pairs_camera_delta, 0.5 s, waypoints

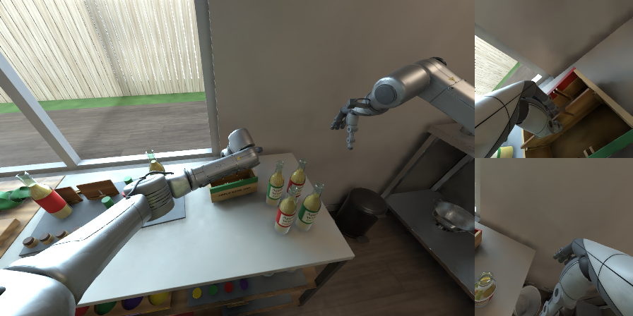R 366 -80 638, 1 76 65, 7 -65 76, 104, tips 9 -10 133, 25 112 135, 7 113 135, -11 113 131. L -34 61 842, -13 87 48, 33 49 -80, 3, tips 16 -38 136, 25 -58 134, 6 -57 133, -11 -44 72. Base. Camera 1487, 0 -76 -65

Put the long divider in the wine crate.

R: position x=+0 y=+0 z=+0 rotation rx=+0.0 ry=+0.0 rz=+0.0 thumb thumb_x=+0 thumb_y=+0 thumb_z=+0 index index_x=+0 index_y=+0 index_z=+0 ring ring_x=+0 ring_y=+0 ring_z=+0 | L: position x=+0 y=+0 z=+0 grip=+17 thumb thumb_x=-1 thumb_y=+8 thumb_z=-2 index index_x=+1 index_y=-10 index_z=+1 middle middle_x=+0 middle_y=-10 middle_z=+2 ring ring_x=+0 ring_y=+0 ring_z=+0 | base forward=+0 left=+0 turn_left=+0.0
